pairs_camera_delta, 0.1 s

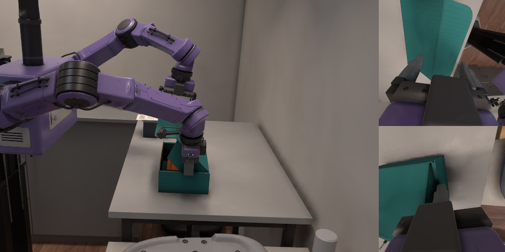R -2 140 1173, -6 81 59, 1 59 -81, 0. L -54 -40 1262, -21 92 32, -98 -19 -9, 94. Base. Camera 603, 6 -94 -33

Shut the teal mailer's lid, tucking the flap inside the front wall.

R: position x=-1 y=+9 z=+2 rotation rx=-0.6 ry=-0.3 rz=+0.3 | L: position x=+9 y=+42 z=-12 rotation rx=-0.4 ry=-0.7 rz=+4.1 grip=+1 | base forward=+0 left=+0 turn_left=+0.0
